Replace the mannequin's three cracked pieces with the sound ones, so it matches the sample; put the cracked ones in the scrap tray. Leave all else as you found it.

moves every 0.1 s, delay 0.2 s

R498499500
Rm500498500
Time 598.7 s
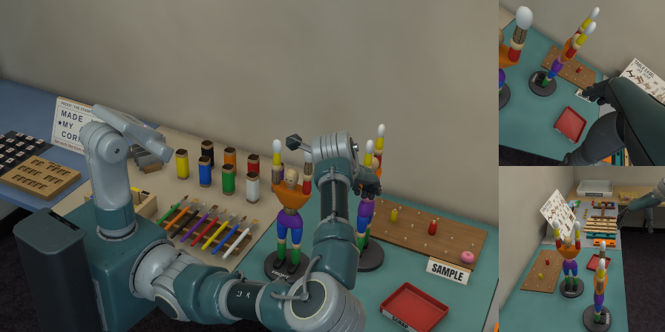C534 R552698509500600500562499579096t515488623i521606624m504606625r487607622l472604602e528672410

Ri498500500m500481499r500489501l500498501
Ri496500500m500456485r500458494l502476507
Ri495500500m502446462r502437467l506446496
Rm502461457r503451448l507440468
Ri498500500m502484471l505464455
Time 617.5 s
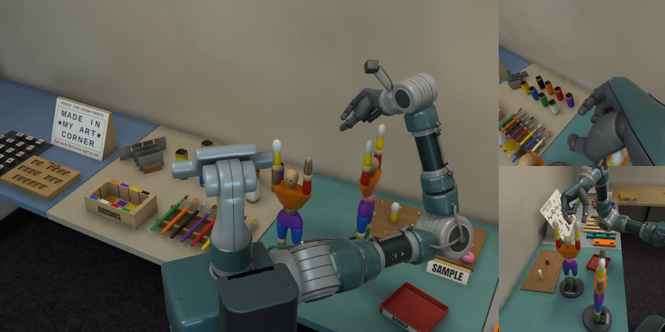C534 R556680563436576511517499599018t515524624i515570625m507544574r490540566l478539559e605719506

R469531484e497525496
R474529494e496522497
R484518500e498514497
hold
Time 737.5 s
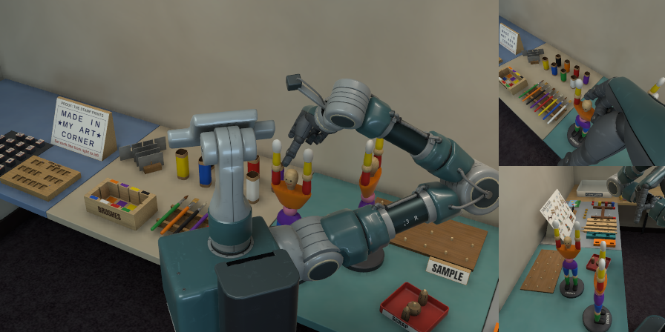C534 R522669521451587507516502599067t515491624i515602625m506544574r490540566l479539559e609675493

hold
hold
hold
hold
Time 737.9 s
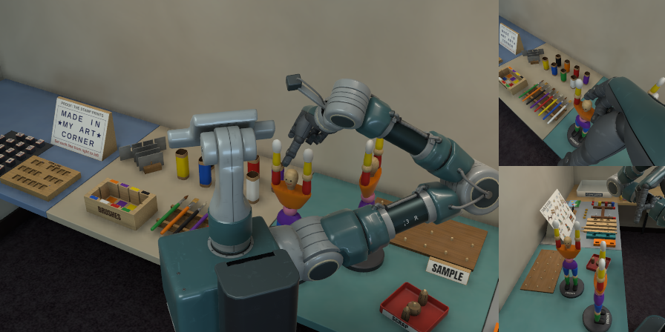C534 R522669521451587507516502599067t515491624i515602625m506544574r490540566l479539559e609675493

done
